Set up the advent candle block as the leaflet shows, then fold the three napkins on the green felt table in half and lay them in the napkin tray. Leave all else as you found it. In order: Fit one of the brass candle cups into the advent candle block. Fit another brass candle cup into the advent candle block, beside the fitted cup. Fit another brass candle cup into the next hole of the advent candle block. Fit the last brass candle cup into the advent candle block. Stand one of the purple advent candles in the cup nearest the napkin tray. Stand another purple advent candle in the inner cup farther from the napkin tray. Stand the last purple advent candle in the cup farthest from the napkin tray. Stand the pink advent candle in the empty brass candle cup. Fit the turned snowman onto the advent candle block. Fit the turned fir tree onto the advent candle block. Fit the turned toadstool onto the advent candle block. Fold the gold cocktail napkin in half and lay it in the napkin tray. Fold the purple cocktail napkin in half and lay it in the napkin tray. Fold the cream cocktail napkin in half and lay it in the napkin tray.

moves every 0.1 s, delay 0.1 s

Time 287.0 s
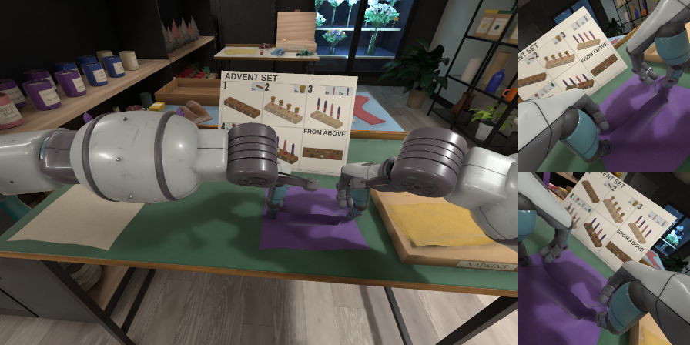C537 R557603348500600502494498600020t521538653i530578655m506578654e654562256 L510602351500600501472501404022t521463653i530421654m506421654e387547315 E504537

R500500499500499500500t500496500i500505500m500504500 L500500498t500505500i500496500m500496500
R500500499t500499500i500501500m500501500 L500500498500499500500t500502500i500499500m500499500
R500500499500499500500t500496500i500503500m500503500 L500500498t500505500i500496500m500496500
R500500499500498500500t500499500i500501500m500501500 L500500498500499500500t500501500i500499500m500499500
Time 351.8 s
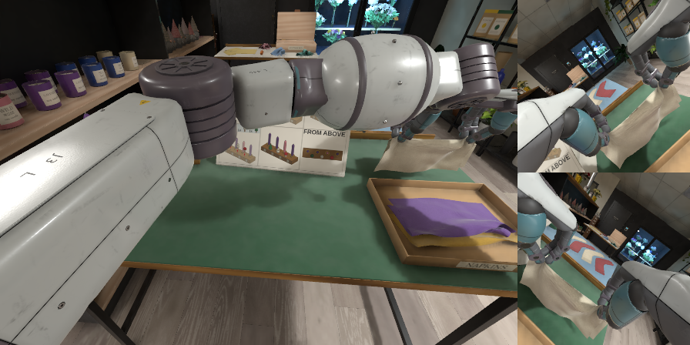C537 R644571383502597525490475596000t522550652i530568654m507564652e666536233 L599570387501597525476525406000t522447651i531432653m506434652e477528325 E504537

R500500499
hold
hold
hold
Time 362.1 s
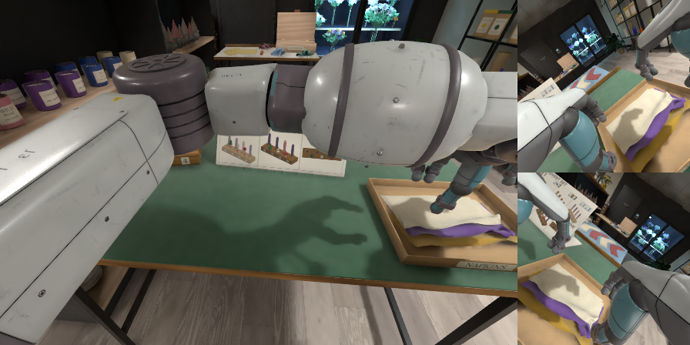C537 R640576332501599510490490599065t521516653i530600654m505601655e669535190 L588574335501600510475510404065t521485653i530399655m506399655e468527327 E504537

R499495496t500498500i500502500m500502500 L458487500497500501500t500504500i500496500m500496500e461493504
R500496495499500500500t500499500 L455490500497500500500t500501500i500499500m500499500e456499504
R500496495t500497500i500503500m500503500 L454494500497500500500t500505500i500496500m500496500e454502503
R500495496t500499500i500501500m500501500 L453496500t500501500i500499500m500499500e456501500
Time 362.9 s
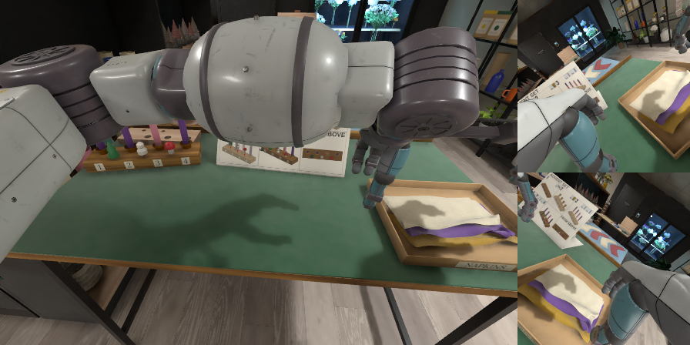C537 R640573328501600509490491599072t521512653i530604655m506604655e669535188 L554569336501600505475504403078t521491653i530393655m506393655e434525329 E504537

R499495495t500497500i500503500m500503500 L452498504t500504500i500496500m500496500e450503491
R499497495498500500500t500499500i500501500m500501500 L452500503t500501500i500499500m500499500e451505489
R499495495t500497500i500503500m500503500 L452498504499499500500t500505500i500496500m500496500e450502486
R499496495t500498500i500501500m500501500 L452499504498499500500t500501500i500499500m500499500e453503484
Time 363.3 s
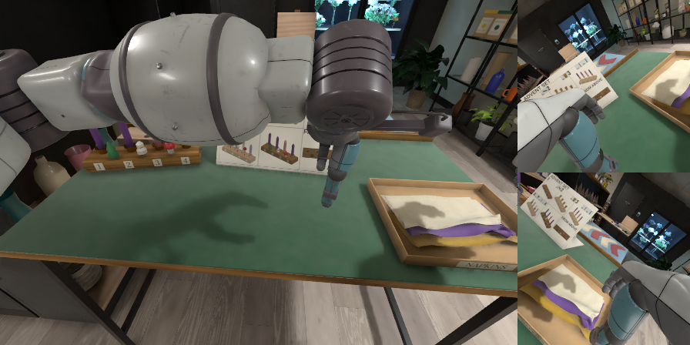C537 R640571326500600507490493599077t521510653i530607655m506607655e669535186 L533569337500600503475503403084t521494653i530390655m506390655e414527326 E504537

R500497494499500500500t500496500i500504500m500504500 L452500503498500501500t500504500i500496500m500496500e452505482
R500497494t500498500i500501500m500501500 L453499503t500501500i500499500m500499500e451502479
R500496495499500500500t500496500i500504500m500504500 L453498504t500505500i500496500m500496500
R500497494t500498500i500501500m500501500 L452501503499500500500t500502500i500499500m500499500
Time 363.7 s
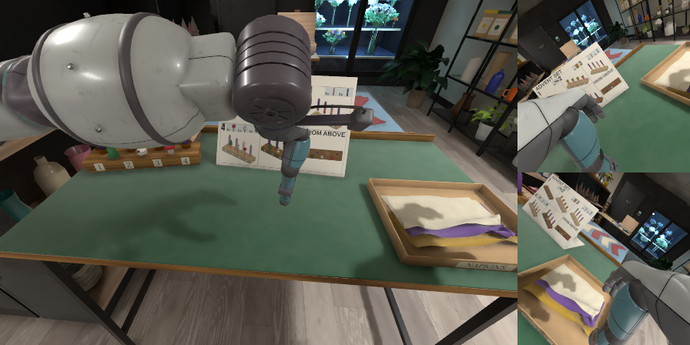C537 R639570323500600506490494599083t521507653i530610655m506610655e669535185 L515568338500600502475502403090t521497653i530387655m506387655e393528318 E504537

R500496494499500500500t500495500i500504500m500505500 L452501502t500504500i500496500m500496500
R500496494499500500500t500498500i500501500m500502500 L453500502t500501500i500499500m500498500e456503470
R499497494498500500500t500496500i500505500m500505500 L453499501499500501500t500504500i500495500m500495500e457500468
R500497494t500498500i500502500m500502500 L453499500t500501500i500498500m500499500e459501466
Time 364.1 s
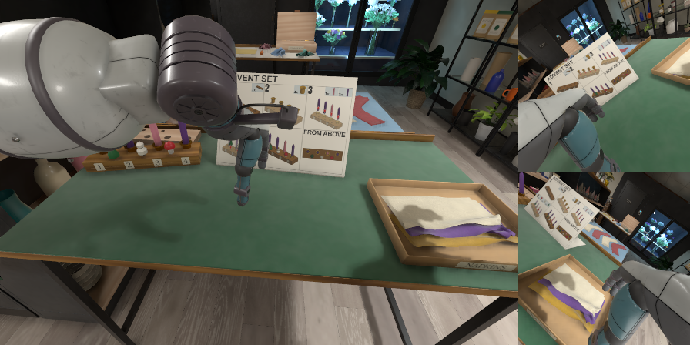C537 R639568321500600505490495599090t521503653i530613655m506613655e668535183 L494568340500600501475501403097t521501653i530384655m506383655e374530307 E504537

R500496495t500495500i500505500m500505500 L453499499499500500500t500504500i500496500m500496500e460504463
R499497494499500500500t500498500i500502500m500502500 L454500499t500502500i500499500m500498500e460505461
R499498494t500496500i500505500m500504500 L454500498t500505500i500496500m500495500e464505460
R499498494498500500500t501498500i500502500m500502500 L454500497t500501500i500499500m500499500e464503457
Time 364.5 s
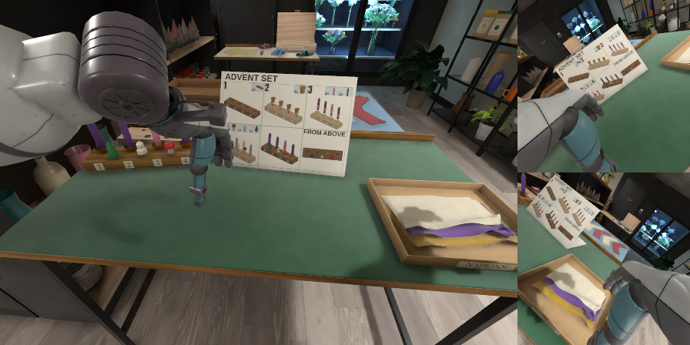C537 R639567319500600504490496599099t521498653i530617655m506617655e668535182 L477568340500600500475500403104t521504653i530379655m505380655e357531292 E504537

R500498494t501496500i500504500m500504500 L454500496t500503500i500497500m500497500
R500497494t500498500i500501500m500502500 L454500495
R500497493t500496500i500503500m500504500 L455500493t500503500i500498500m500497500
R500497493499500500500t500498500m500502500 L455500492i500499500
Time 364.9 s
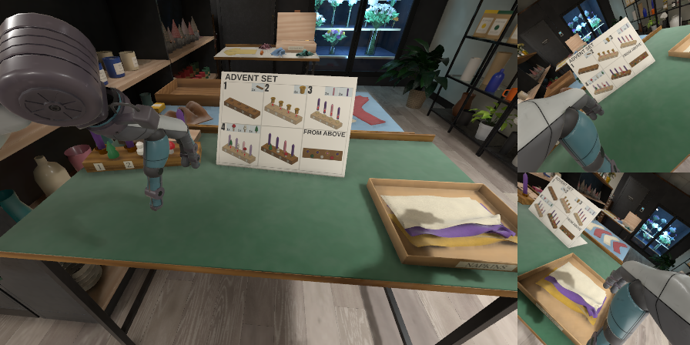C537 R639566316500600502490498599106t521494653i530621655m505621655e668535180 L456568338500600500475500403112t521508653i530376655m505376655e343533274 E504537

R500498494t500497500i500503500m500503500 L454500491i500499500m500498500
R499498494 L454500491t500501500i500498500m500498500
R499498494t500498500i500502500m500503500 L454501490
R500498494499500500500t500499500i500502500 L454501489t501502500i500499500m500498500
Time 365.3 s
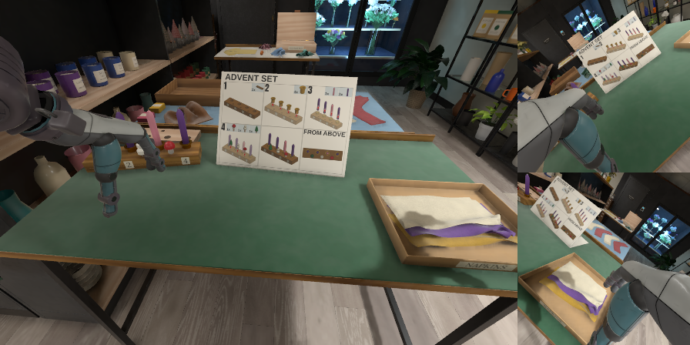C537 R639565313500600502490499599114t521491653i530625655m505624655e668535178 L437568334500600500475500403116t521510653i530373655m505374655e333535254 E504537

R500498494t500499500m500502500 L454501489
R500498493t500498500i500502500m500502500 L454501488i500498500m500498500
R499498493 L454501487t500501500
R499498493m500502500 L454500486m501500500
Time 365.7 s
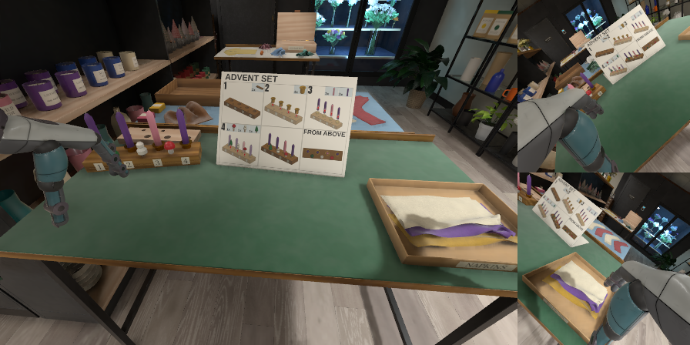C537 R639564310500600501490499599118t521489653i530627654m505627655e667534176 L418569330499600500475500403119t522512652i530372654m505372655e326535232 E504537

R500498494t500498499i500502499 L454501486t500501500i500498500m500499500e496502450
R500499494499500500500 L456501485e498504452
R500499494i500504499m500502500 L460501486t500501500i500498499m500498500e500504457
R500498495t500500501i500504499m501500499 L464500488t500501500i500498500
